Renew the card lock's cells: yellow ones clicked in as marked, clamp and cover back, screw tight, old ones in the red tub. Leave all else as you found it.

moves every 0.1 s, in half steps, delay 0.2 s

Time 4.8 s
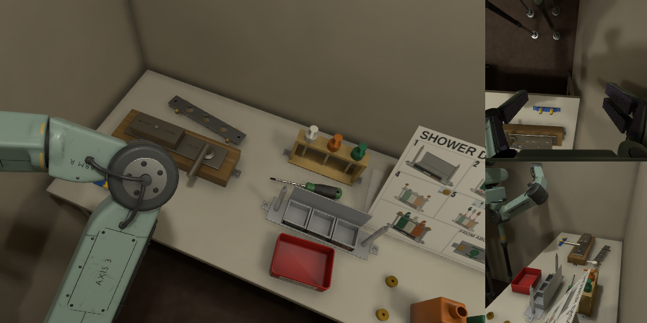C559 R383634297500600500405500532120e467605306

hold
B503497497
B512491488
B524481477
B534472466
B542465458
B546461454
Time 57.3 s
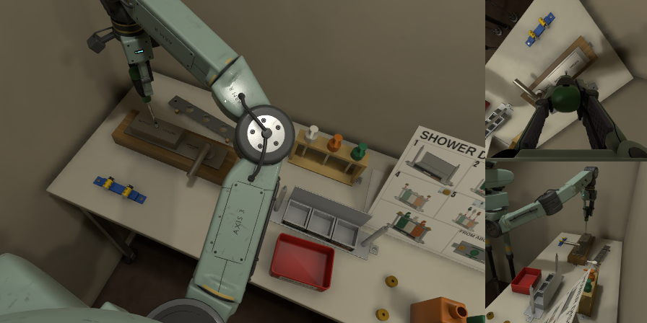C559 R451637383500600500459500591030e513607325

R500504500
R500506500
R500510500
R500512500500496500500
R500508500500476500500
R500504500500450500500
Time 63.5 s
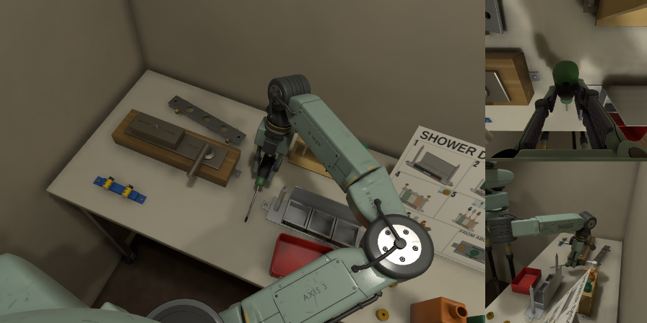C559 R526685355492598480592500461031e565622283

R503538508512500496500
R503534506510500497500
R503528504508500497500
R500516502
R500508500
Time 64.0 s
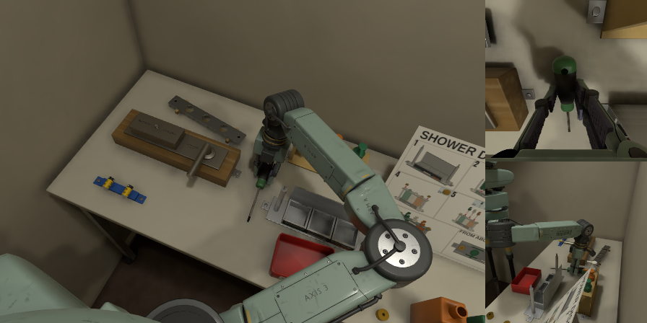C559 R527695357495599489592500461031e566625282

hold
hold
R500506500500500500540
R500506500500500500540
R500506500500500500540
R500502500500500500538
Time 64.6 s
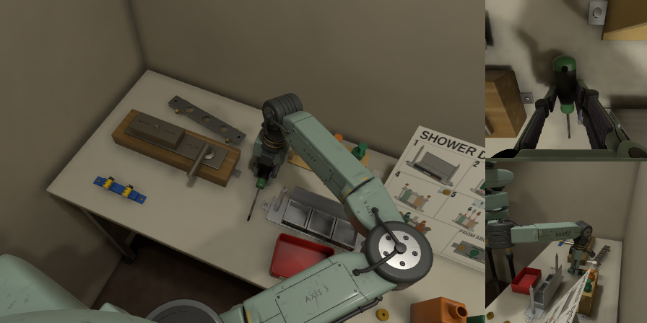C559 R527696357496599490592500461034e566625282

hold
hold
hold
hold
R500482500
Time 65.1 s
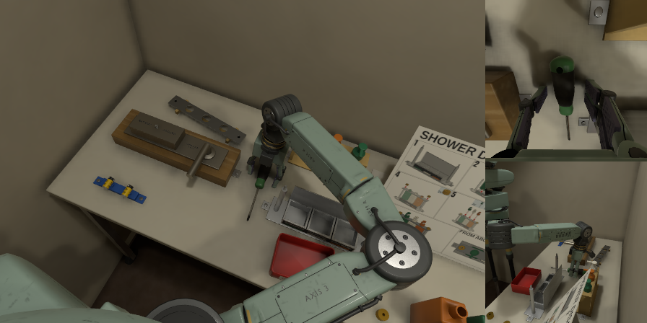C559 R527696357496599490592500461074e567626282

R500452500
R485426506502494500500
R454412516502482500500
R423414525502466500500
R403422531502452500500
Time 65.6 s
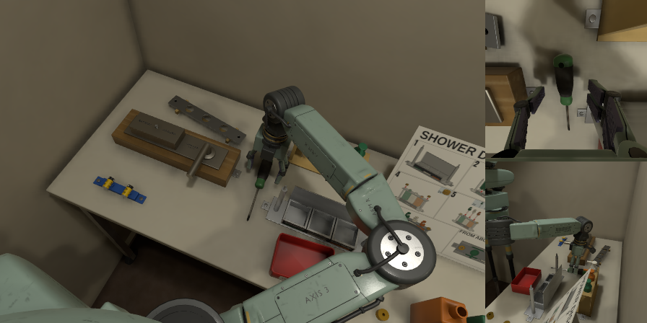C559 R525685358496600491593500464074e564619283

R394434534504440499500
R392452537504432499500
R390466537504426499500
R396482534504426501500
R398490534504426503500
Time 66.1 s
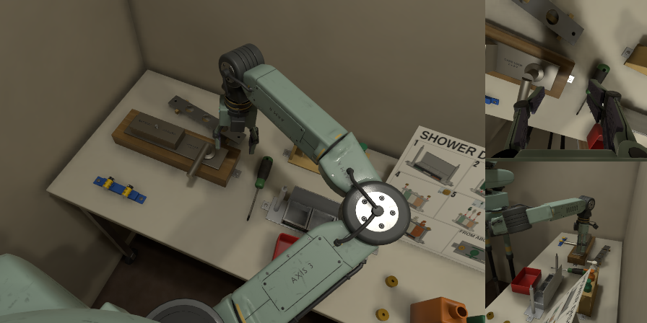C559 R499668367501600493599500514074e551614301

R398494534504426503500
R390494537504426503500
R384492538504426503500
R384494538505432505500
R396496534504446503500
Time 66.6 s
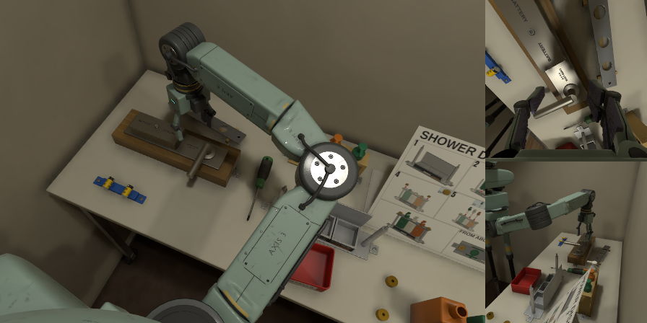C559 R471665376502600497569500572074e533617319

R419506527503464504500
R452522517502480502500
R483528508
R496524503
R498512500500500502500
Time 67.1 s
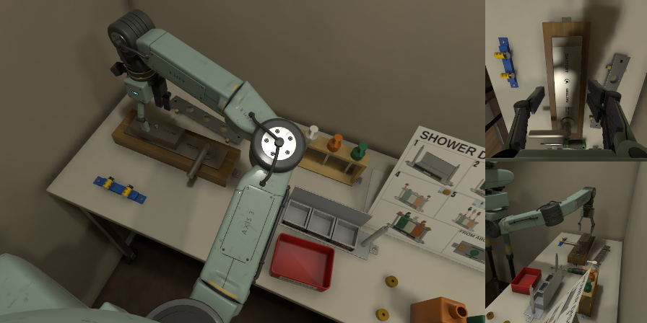C559 R451668383501600500539500592074e520620328

R500508500
hold
hold
hold
R502520502
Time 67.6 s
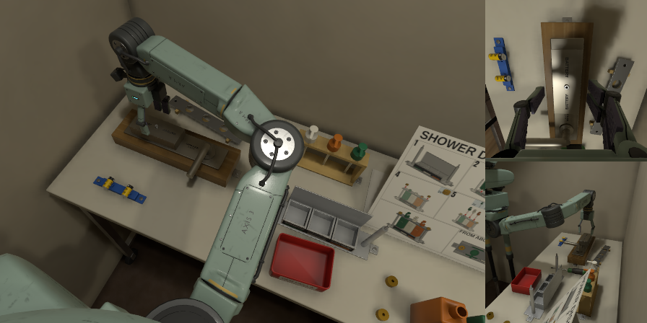C559 R450670383500600500539500592074e521621328

R502538502
R502546502
R502540500
R500538500
R500534500
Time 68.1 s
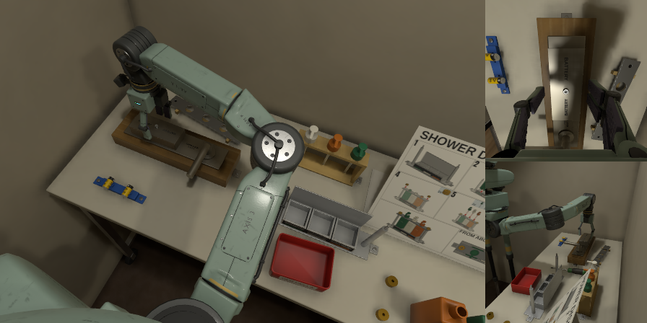C559 R451677383500600500539500592074e522625328

R500520500
R500506500
hold
hold
hold
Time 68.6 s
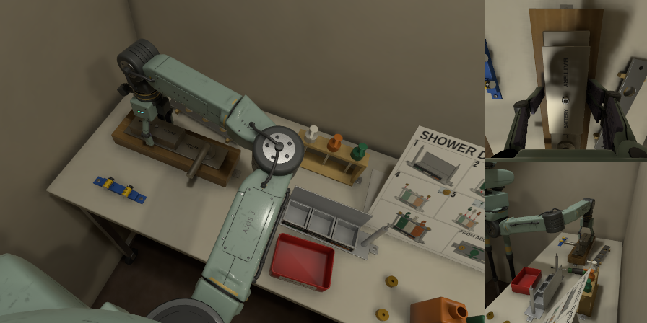C559 R451683383500600500539500592074e522627329

hold
hold
R498500500
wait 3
R500500500500500500460
R500500500500500500460
R500500500500500500460
R500500500500500500460
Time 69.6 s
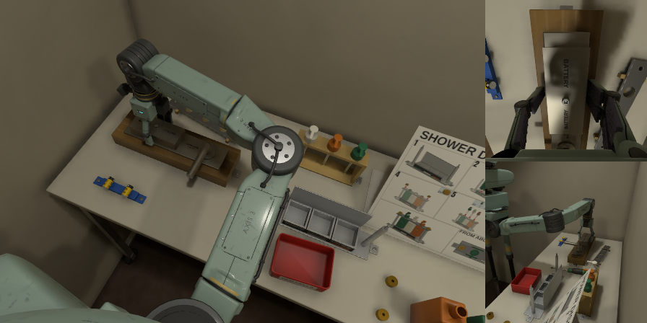C559 R450683383500600500539500592068e522627329

R500500500500500500460
R500500500500500500490
R500500500500500500490
R500500500500500500490
hold
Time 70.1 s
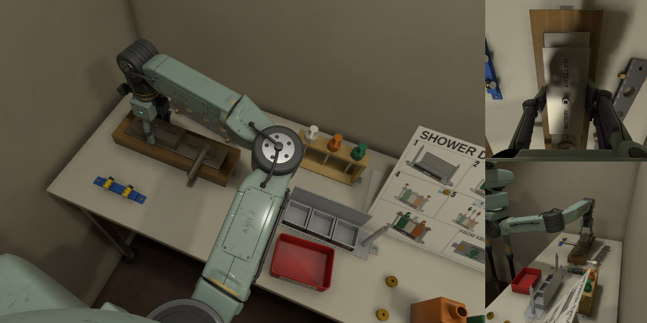C559 R450683384500600500539500592057e522627329

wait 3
R500498500
R500494500
R500490500
R500484498
R501462496
R504440487
R516440451
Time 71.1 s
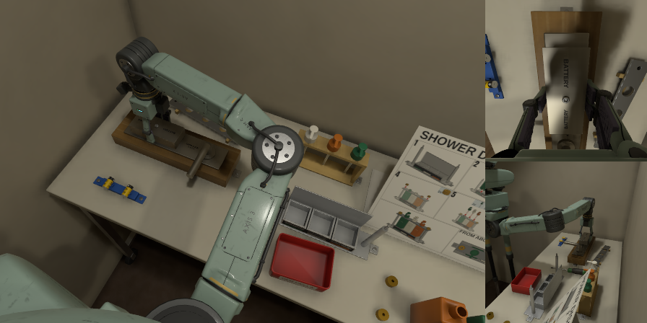C559 R450680383500600500539500592057e522625328

R524454410e557476462
R533468387
R536474376
R536482376
R536492374
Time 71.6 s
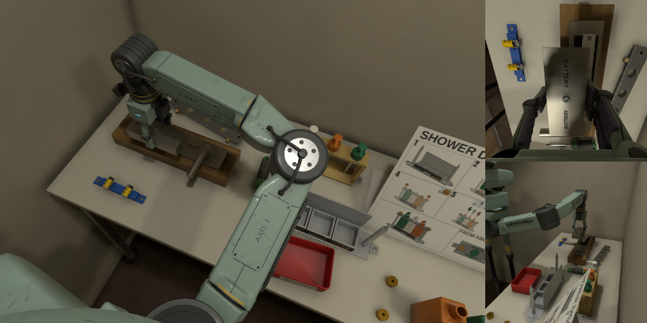C559 R456668364500600501539499592057e536618318

R536508376
R535530382
R526566408
R519600433
R511610458e524552495
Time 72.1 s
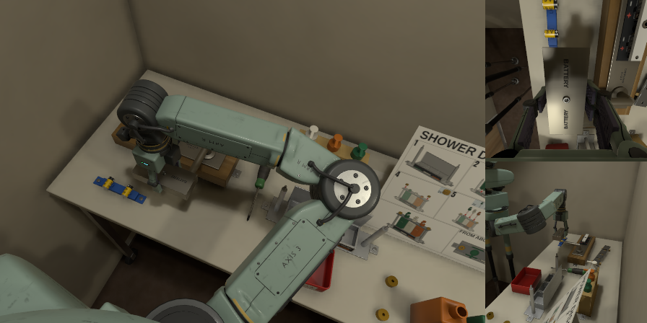C559 R465670333500600501539499592057e551619304

R507598475e514550502
R502572488
R501548494
R500520498
hold
